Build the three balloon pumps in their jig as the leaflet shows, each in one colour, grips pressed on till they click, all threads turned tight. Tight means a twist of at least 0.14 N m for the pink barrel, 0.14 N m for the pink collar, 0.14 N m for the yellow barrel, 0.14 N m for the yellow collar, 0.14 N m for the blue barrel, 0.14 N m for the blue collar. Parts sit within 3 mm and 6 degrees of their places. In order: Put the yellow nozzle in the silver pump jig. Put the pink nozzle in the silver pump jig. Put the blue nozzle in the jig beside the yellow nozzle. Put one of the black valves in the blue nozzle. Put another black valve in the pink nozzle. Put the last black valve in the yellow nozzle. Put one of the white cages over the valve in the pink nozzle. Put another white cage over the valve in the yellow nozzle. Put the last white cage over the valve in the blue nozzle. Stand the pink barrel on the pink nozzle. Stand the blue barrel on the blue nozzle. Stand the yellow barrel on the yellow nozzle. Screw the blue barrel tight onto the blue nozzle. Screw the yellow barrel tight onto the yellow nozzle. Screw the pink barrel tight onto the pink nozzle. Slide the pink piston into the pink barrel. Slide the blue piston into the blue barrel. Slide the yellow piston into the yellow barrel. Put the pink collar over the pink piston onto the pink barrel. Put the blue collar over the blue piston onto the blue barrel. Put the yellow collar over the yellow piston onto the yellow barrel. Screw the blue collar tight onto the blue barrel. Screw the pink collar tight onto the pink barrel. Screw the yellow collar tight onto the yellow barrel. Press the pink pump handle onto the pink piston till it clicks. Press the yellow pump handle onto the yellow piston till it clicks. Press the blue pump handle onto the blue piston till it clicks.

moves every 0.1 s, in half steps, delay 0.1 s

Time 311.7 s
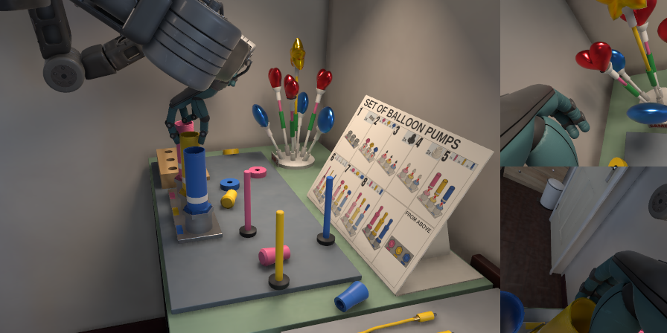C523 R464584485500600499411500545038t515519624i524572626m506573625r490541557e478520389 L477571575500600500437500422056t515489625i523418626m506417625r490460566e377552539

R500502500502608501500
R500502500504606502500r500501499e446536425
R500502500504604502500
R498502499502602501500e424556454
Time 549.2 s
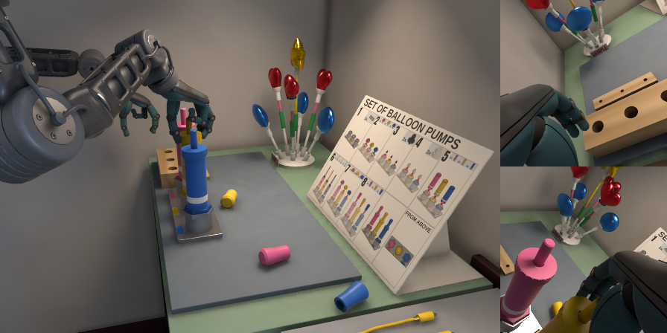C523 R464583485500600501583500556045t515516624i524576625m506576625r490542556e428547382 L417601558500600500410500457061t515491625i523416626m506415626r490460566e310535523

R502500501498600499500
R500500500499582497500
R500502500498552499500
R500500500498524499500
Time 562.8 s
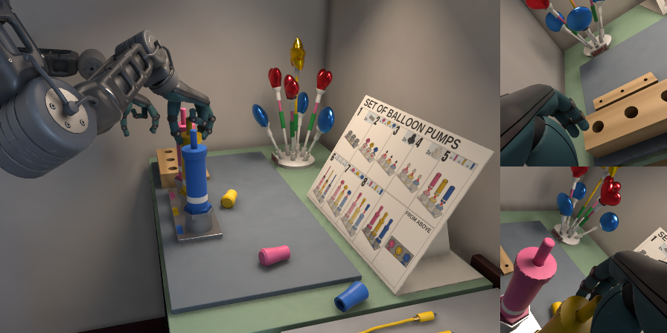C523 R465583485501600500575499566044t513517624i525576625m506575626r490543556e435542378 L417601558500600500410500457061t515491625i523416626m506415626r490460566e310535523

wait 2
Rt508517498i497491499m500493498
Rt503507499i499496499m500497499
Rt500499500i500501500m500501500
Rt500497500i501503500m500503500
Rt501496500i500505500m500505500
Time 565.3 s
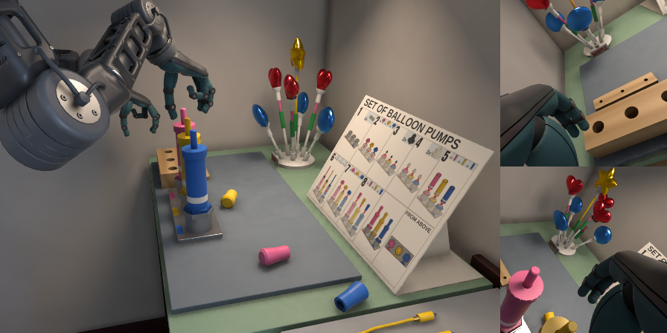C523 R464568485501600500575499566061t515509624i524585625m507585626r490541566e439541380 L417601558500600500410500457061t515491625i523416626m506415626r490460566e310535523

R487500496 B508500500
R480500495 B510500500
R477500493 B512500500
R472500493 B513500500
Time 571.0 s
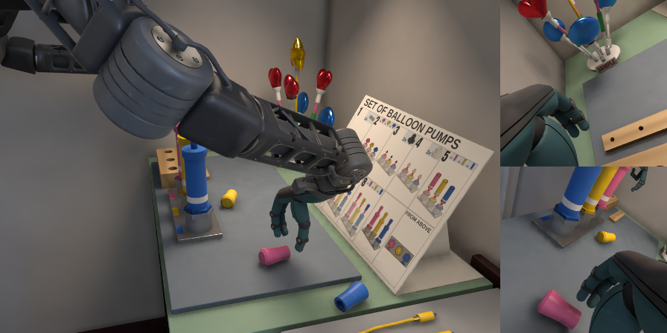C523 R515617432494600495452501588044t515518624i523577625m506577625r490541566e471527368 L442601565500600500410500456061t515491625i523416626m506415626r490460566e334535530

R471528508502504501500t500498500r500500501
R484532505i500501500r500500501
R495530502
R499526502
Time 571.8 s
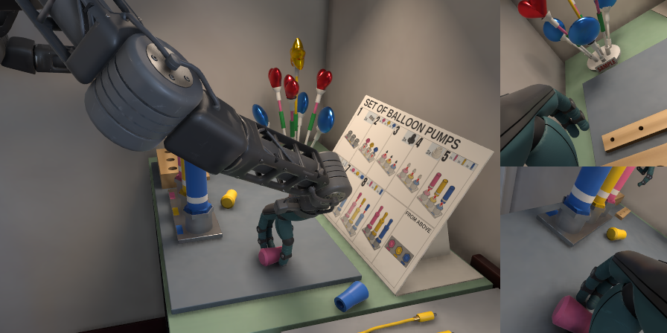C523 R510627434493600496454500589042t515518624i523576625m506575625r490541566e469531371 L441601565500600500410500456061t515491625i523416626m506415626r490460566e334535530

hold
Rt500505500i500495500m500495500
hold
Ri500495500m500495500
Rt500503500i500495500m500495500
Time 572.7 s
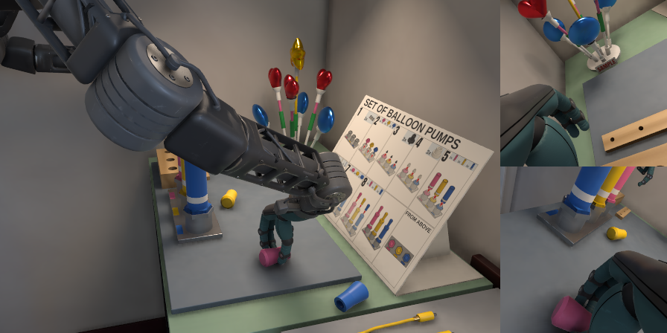C523 R510627434493600496454500589027t515524624i524567626m506566626r490541566e469531371 L441601565500600500410500456061t515491625i523416626m506415626r490460566e334535530

Rt500507499i500496499m500497499
Rt502522494i499489497m500492496r500500497
Rt503535487i498483494m499486492
Rt504537485i497482494m499484492r500500497
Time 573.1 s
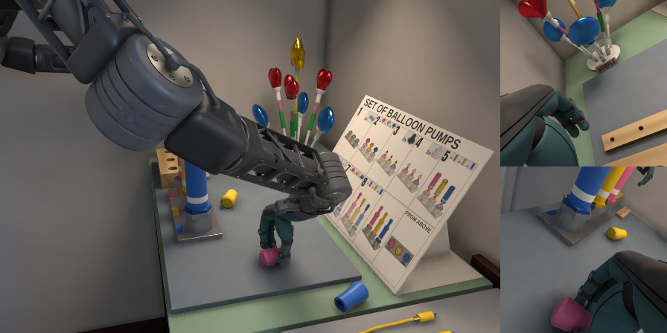C523 R510627434493600496454500589024t515526624i524565625m506564625r490541564e469531371 L441601565500600500410500456061t515491625i523416626m506415626r490460566e334535530

R500488500t504537485i497480493m499482492r500500497
R500468500
R500440500r500500497
R499414502t504537484m499483492r500500497
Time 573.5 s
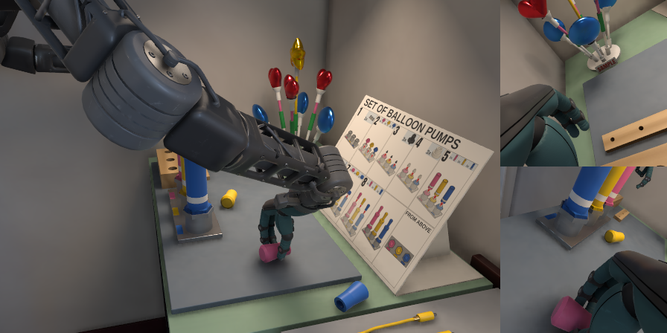C523 R510622434493600496454500589022t515526624i524565625m506563625r490541561e469530369 L441601565500600500410500456061t515491625i523416626m506415626r490460566e334535530

R495394511497502505500e512458457
R485380526493508514500r500501497e519458469
R471384550489514528500e525470494
R455402574484522541500
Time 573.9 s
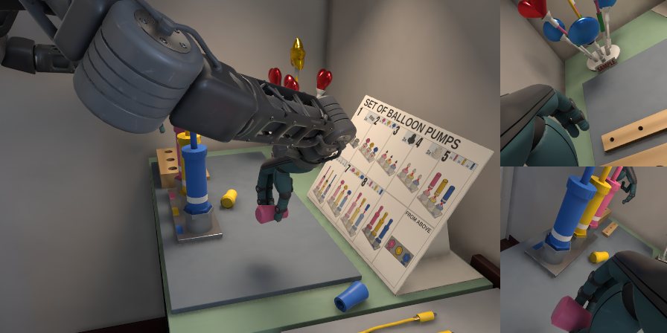C523 R508600437487599493457500590022t515526624i524565625m506563625r490541557e471522360 L441601565500600500410500456061t515491625i523416626m506415626r490460566e334535530

R444424593482526551500r500501499
R439438602481528557500
R436444602484530561500
R435448602487532563500
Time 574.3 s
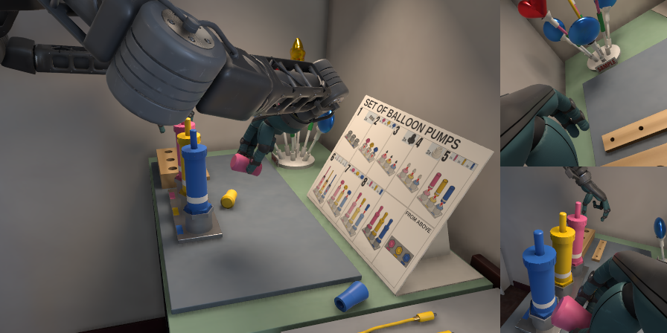C523 R495585456451586487474500597022t515526624i524565625m506563625r490542556e476523368 L441601565500600500410500456061t515491625i523416626m506415626r490460566e334535530

R433450601490532562500e500526554
R431452600494530562500e492528547
R432450598497530561500
R430452597501532563500
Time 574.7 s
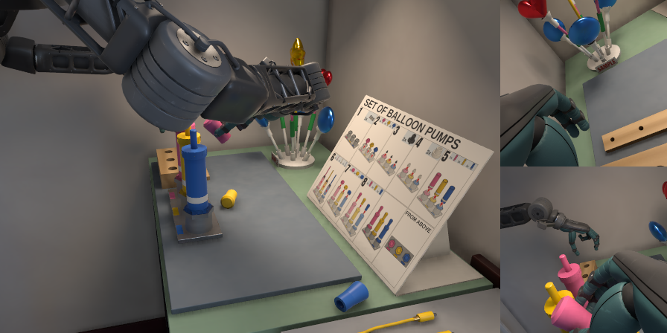C523 R481573477418557497496499600022t515526624i524565625m506563625r490542556e477528380 L441601565500600500410500456061t515491625i523416626m506415626r490460566e334535530

R431454595503532562500
R433456592507530559500
R440462582508526551500
R449470568508522542500e455536523
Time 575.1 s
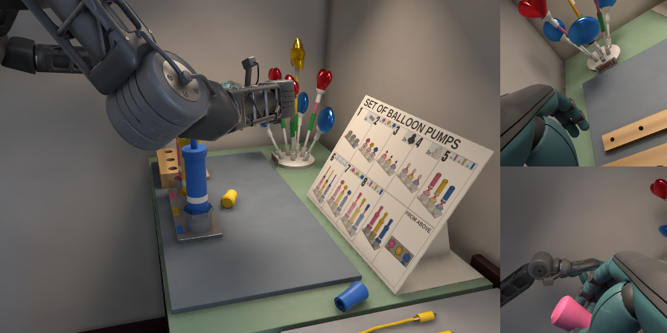C523 R466563497403519517517500598022t515526624i524565625m506563625r490542556e469537387 L441601565500600500410500456061t515491625i523416626m506415626r490460566e334535530

R463490549507516530500e464528518
R478514527505510518500e474520516
R490526511
hold
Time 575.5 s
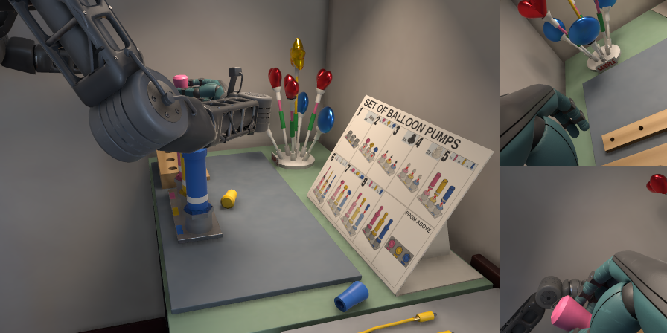C523 R460562506404499527527500596022t515526624i524565625m506563625r490542556e461543392 L441601565500600500410500456061t515491625i523416626m506415626r490460566e334535530

hold
R501500498500500500500
hold
R500502500t505539482i497479492r500501500
R500506500t505541480i497478491m500482491
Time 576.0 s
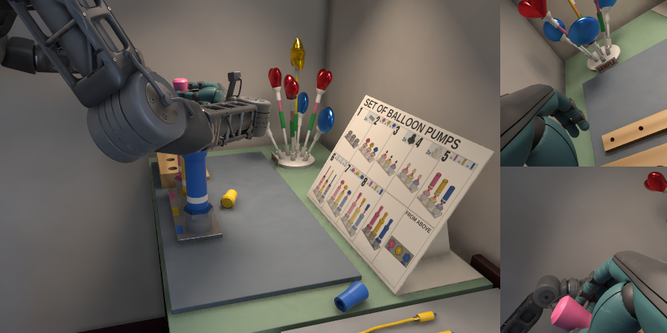C523 R459563506404499527527500596022t515526624i524565625m506563625r490542556e460544392 L441601565500600500410500456061t515491625i523416626m506415626r490460566e334535530

R500510500
R500512500m499481491
R501512503
R501512503499500502500
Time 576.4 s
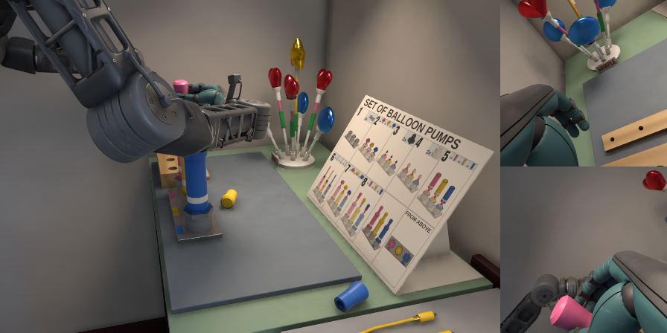C523 R459564506404499527527500596022t515527624i525565625m508563625r490543556e460544393 L441601565500600500410500456061t515491625i523416626m506415626r490460566e334535530

R499512502
R500512500
R500512500
R502512501
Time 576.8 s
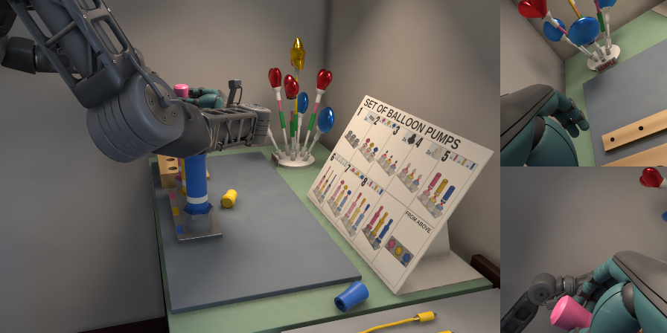C523 R460567506404498527527500596022t515527624i525565625m508563625r490543556e459545395 L441601565500600500410500456061t515491625i523416626m506415626r490460566e334535530

R499512502
R500512500497500501500
R500512500
R502512501t506541480
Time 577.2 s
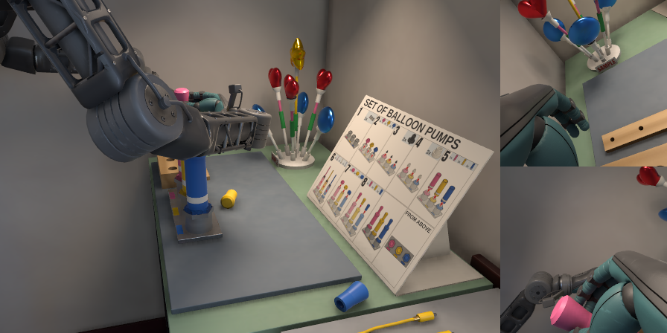C523 R460569506404498527527501596022t515527624i525565625m508563625r490543556e459545395 L441601565500600500410500456061t515491625i523416626m506415626r490460566e334535530

R501512503
R499512502
hold
hold
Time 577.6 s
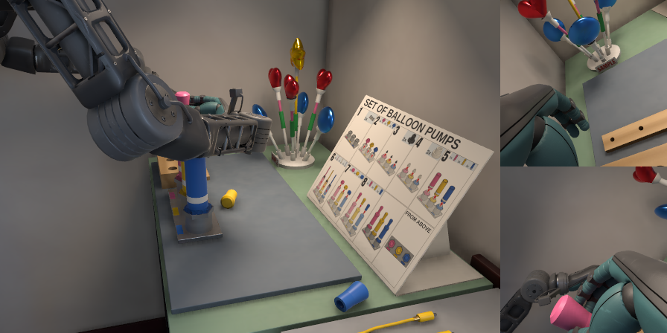C523 R460571507404498527527501596022t516527624i525565625m508563625r490543556e459545397 L441601565500600500410500456061t515491625i523416626m506415626r490460566e334535530

R500500500
hold
hold
hold
hold
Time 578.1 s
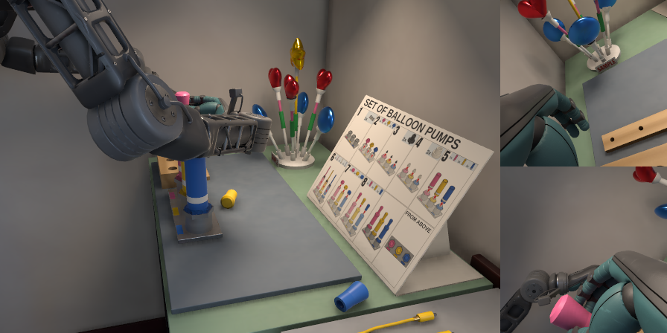C523 R460571507404499527527502596022t517527624i525565625m508563625r490543556e459545397 L441601565500600500410500456061t515491625i523416626m506415626r490460566e334535530

hold
R500502500
R500508500
R500512500
R498516499
R499518497
R499522497
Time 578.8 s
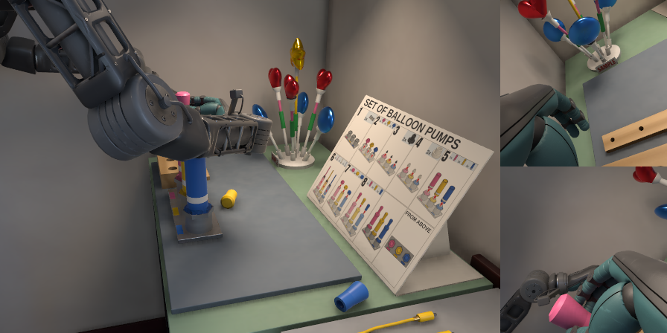C523 R460572507404498527527501596022t519527624i525565625m508563625r490543556e458545398 L442601565500600500410500456061t515491625i523416626m506415626r490460566e334535530

R499522497
hold
hold
R497512496t496540481i496479492m497481491
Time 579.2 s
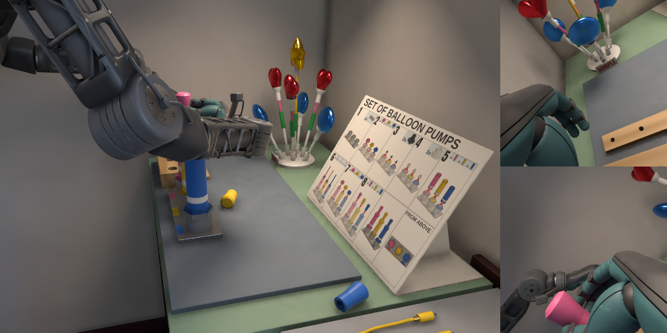C523 R460574507404498527527501596021t524527624i525565625m508562625r490543556e458546398 L442601565500600500410500456061t515491625i523416626m506415626r490460566e334535530

hold
hold
R498500499500500500500
hold
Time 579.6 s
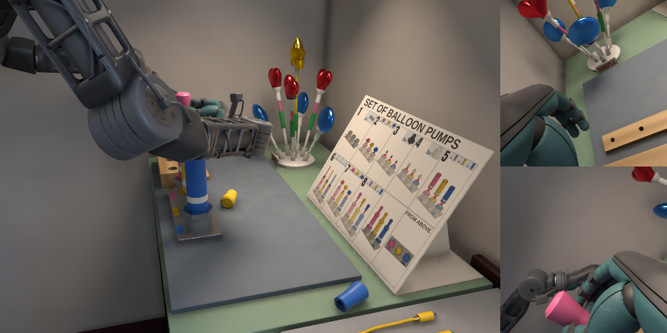C523 R460573507404498527527500596021t523528624i524565625m507563625r490543556e458546398 L442601565500600500410500456061t515491625i523416626m506415626r490460566e334535530

hold
hold
R500500500500500500500
hold
hold
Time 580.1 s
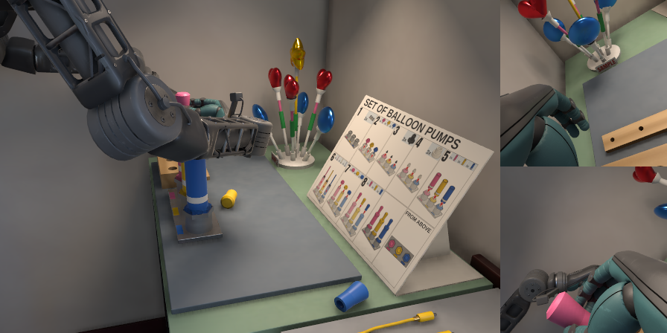C523 R460573507404498527527500596021t521528624i524565625m507563625r490543556e458546398 L441601565500600500410500456061t515491625i523416626m506415626r490460566e334535530

hold
hold
R500500500
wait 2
Rt498540481
Rt498525491i498487496m499488495
Rt500504499i500498499m500498499
Rt500498500i500502500m500502500
Rt500497500i500504500m500504500
Rt499494500i500508500m500508500r500499502
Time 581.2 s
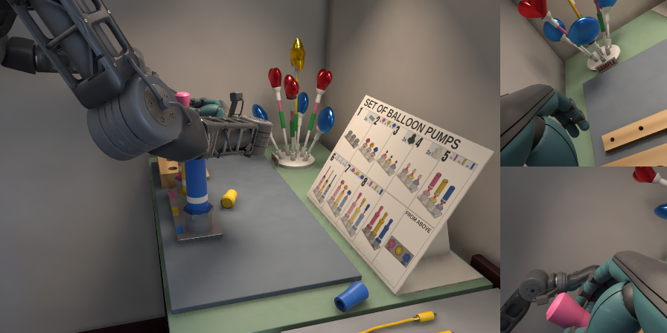C523 R460573507404498527527500596026t521525624i524567625m507565625r490543556e458546398 L441601565500600500410500456061t515491625i523416626m506415626r490460566e334535530

Rt496491500i500510500m500512500r500499505
Rt496494500i500506500m500509500r500499505
Rt496497500m500504500r500499505
Rt498500500r500499505
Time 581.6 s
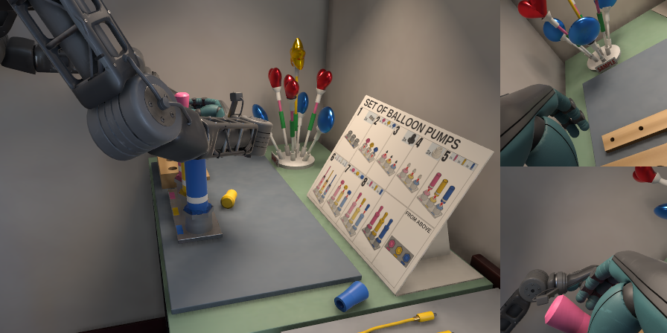C523 R460573507404498527527500596043t518517624i524576625m507576625r490542560e458546398 L441601565500600500410500456061t515491625i523416626m506415626r490460566e334535530

Rt498501500r500498504
R508500497498500499500m499500500r500499503
R532502489497500501500
R553506483495494496500
